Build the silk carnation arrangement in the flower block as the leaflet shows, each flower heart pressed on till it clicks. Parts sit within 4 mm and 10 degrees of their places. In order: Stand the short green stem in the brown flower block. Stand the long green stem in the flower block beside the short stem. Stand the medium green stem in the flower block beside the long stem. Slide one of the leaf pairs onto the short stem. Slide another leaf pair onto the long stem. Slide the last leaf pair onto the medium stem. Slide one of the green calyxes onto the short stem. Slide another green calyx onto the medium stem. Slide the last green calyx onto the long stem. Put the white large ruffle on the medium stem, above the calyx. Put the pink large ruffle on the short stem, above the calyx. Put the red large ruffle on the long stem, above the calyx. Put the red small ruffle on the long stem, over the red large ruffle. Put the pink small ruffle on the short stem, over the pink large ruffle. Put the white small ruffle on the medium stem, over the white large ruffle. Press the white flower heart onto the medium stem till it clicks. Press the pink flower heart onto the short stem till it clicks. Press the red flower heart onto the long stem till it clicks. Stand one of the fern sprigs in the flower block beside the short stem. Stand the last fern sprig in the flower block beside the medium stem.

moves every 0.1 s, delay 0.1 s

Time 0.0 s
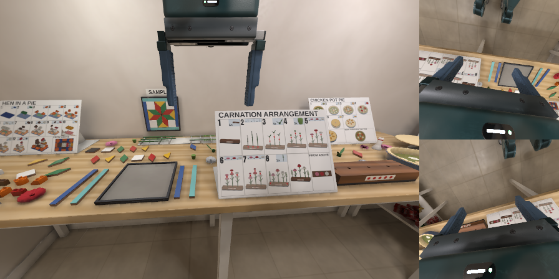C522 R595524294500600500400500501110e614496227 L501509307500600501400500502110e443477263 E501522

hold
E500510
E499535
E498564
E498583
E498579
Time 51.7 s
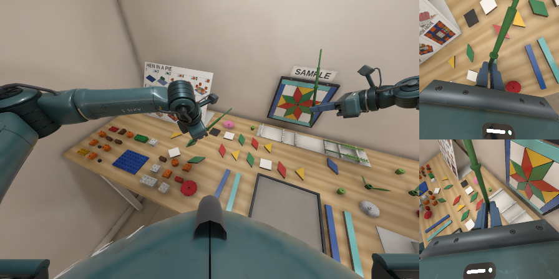C546 R595577364446562557576506565007e632537256 L492593345515592536541528413007e411540305 E500546

B496496501
B495494501
B493492502
B492490503
B491489503
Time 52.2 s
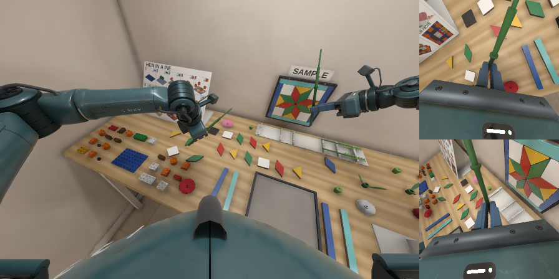C546 R595577363446562557576506565007e632537256 L492593345515592536541528413007e411540305 E500546

B489488503
B488487503
B487485504
B486483504
B484481504
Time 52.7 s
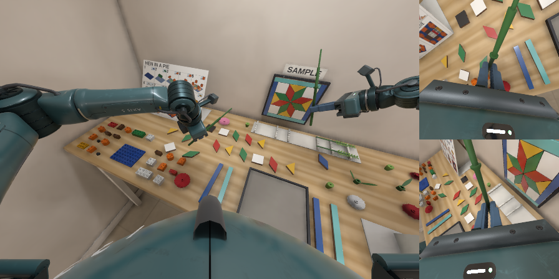C546 R595577364446562557576506565007e632537256 L492593345515592536541528413007e411540305 E500546

B483480505
B482479506
B481478506
B480477506
B479475506
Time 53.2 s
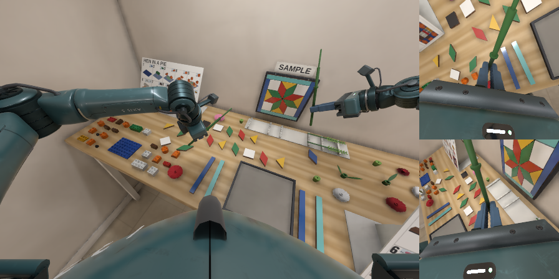C546 R595577364446562557576506565007e632537256 L492593345515592536541528413007e411540305 E500546

B477474506
B476473507
B476471507
B475470507
B474469508
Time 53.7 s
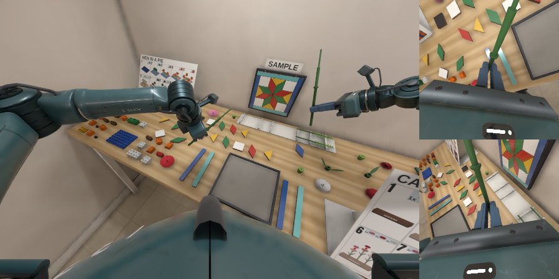C546 R595576364446562557576506565007e632537256 L492593345515592536541528413007e411540305 E500546

B473468508
B472467508
B471467508
B470466509
B470465509
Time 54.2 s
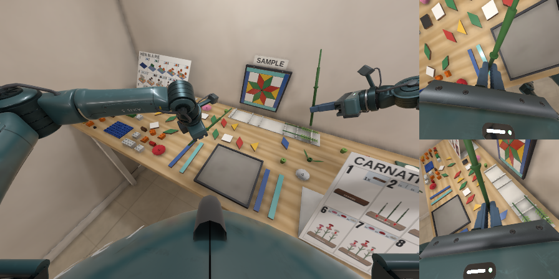C546 R595577364446562557576506565007e631537256 L492593345515592536541528413007e411540305 E500546

B469464509
B469463509
B468462510
B468462510
B467461510
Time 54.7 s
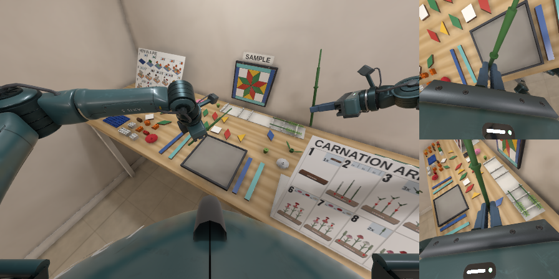C546 R595577364446562557576506565007e631537256 L492593345515592536541528413007e411540305 E500546

B467461510
B466460510
B466460510
B466460510
B466459510
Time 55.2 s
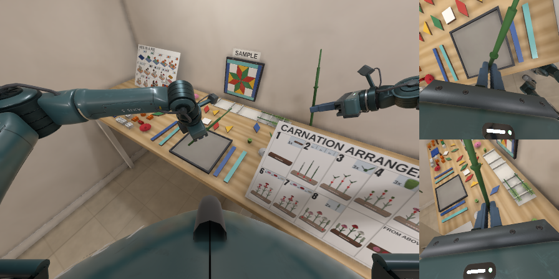C546 R595577364446562557576506565007e631537256 L492593345515592536541528413007e411540305 E500546

B465459510
B465459510
B465459510
B465459510
B465459510
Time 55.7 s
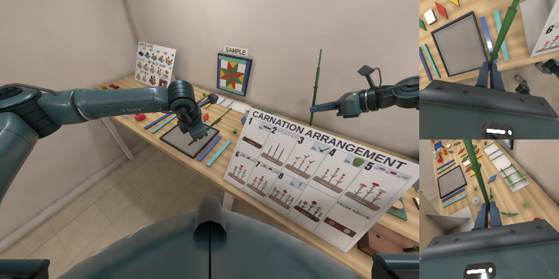C546 R595577364446562557576506565007e632537256 L492593345515592536541528413007e411540305 E500546

B465459510
B466460510
B466460511
R500500501 B466460511
B466460510
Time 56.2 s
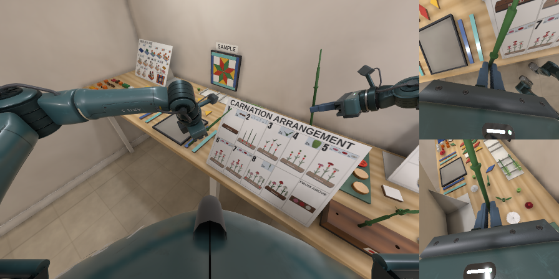C546 R595577364446562557576506565007e631537256 L492593345515592536541528413007e411540305 E500546

B467461509
B467461509
B468462510
B468462510
B468463509
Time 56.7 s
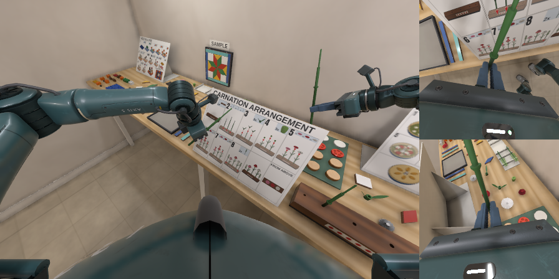C546 R595577364446562557576506565007e631537257 L492593345515592536541528413007e411540305 E500546

B469464509
B470465509
B471465509
B471466508
B472467508
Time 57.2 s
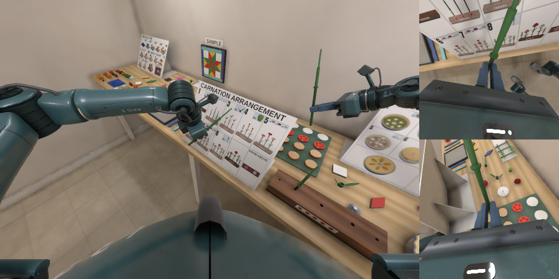C546 R595577364446562557576506565007e631537257 L492593345515592536541528413007e411540305 E500546

B473468508
B474469508
B474470508
B475471507
B476473507
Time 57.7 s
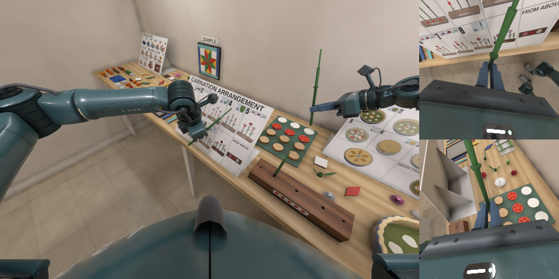C546 R595577364446562557576506565007e631537256 L492593345515592536541528413007e411540305 E500546

B478474507
B479475506
B480476506
B480477506
B481479505
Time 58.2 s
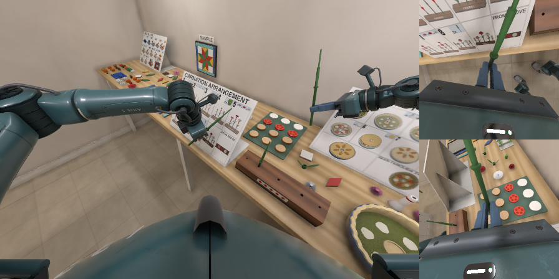C546 R595577364446562557576506565007e631537257 L492593345515592536541528413007e411540305 E500546

B483480505
B485481505
B486483504
B486485503
B487486503
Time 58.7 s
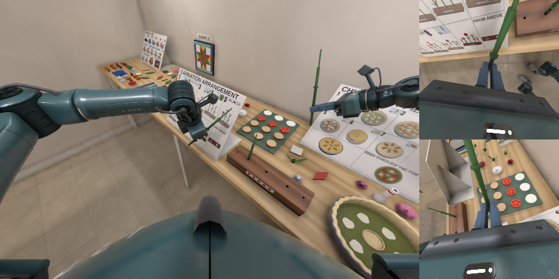C546 R595577364446562557576506565007e631537256 L492593345515592536541528413007e411540305 E500546

B489487504
B491489503
B492491502
B493492502
B495493502
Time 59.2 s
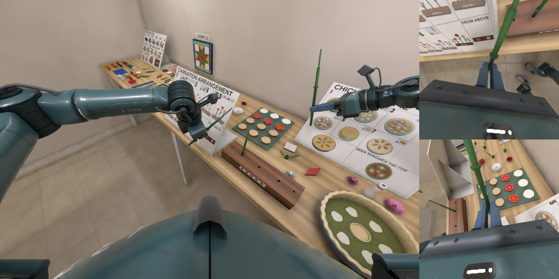C546 R595577364446562557576506565007e631537256 L492593345515592536541528413007e411540305 E500546

B496495501
B497497501
hold
hold
hold
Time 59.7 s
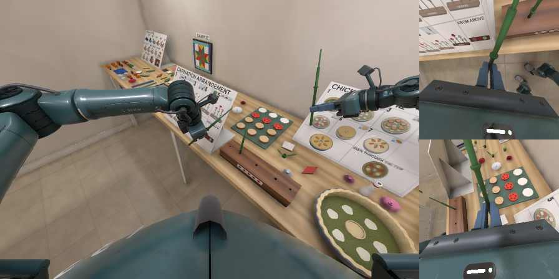C546 R595577364446562557576506565007e631537257 L492593345515592536541528413007e411540306 E500546

hold
hold
R492504496501499501500
R483509492503497502500
R474514486505495504500
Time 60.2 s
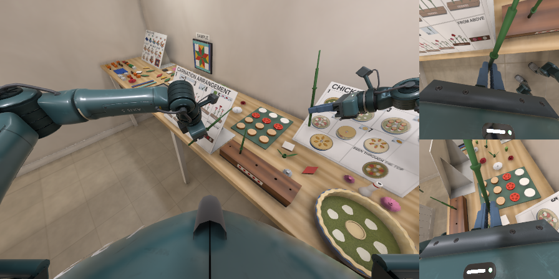C546 R592578363444561557575506566007e632538256 L492593345515592536541528413007e411540305 E500546

R467517481506494505500
R465519477506494506500
R465520475507493506500
R466521473507493506500
R468521471507493506500
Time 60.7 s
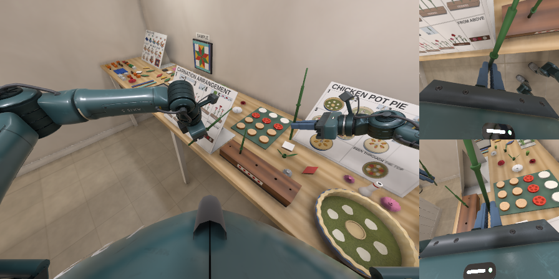C546 R574588351432547556565505575007e633541250 L492593345515592536541528413007e411540305 E500546

R471521468507493505500
R473521466507493505500
R475519466507493505500
R479518467507493505500
R484514473505494504500
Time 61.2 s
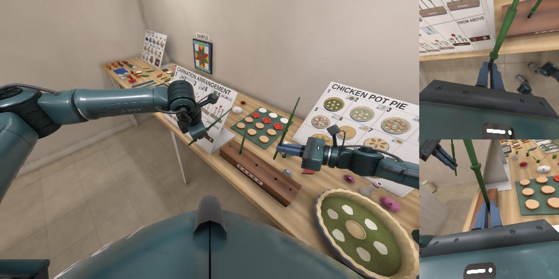C546 R559599333421532552555502583007e634545245 L492593345515592536541528413007e411540305 E500546

R490509482503496503500
R495505491502498501500
R498502497
R499500499
hold
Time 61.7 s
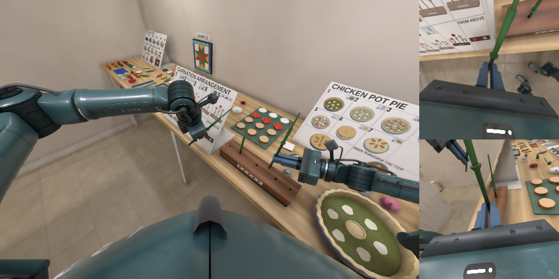C546 R555602326417527549551499586007e634546244 L492593345515592536541528413007e411540305 E500546

R499500501
R492502505
R485503509
R480503512
R479503512
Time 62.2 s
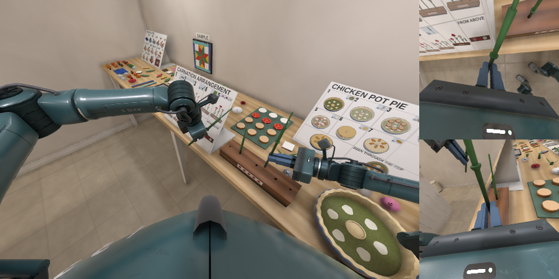C546 R551603328417527549551500586007e633548247 L492593345515592536541528413007e411540305 E500546

R485504509
R493506505
R498507502499500499500
R499506500
R500503499500500500500
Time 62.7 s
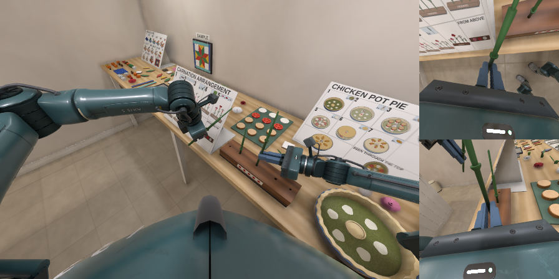C546 R545606332417528549551500586007e631553253 L492593345515592536541528413007e411540305 E500546

hold
R500500500
hold
hold
hold
R499500500
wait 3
R500504500500500500509
R501508500
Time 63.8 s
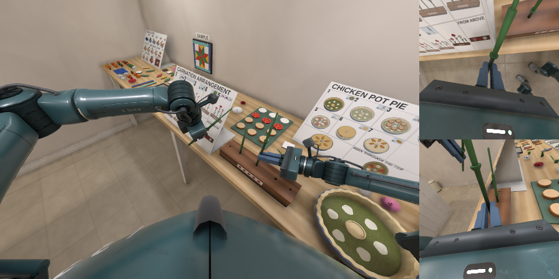C546 R545607332417527549551499586007e631553253 L492593345515592536541528413007e411540305 E500546

R501509500
R500509500
R500509500
R500510500
R500509501
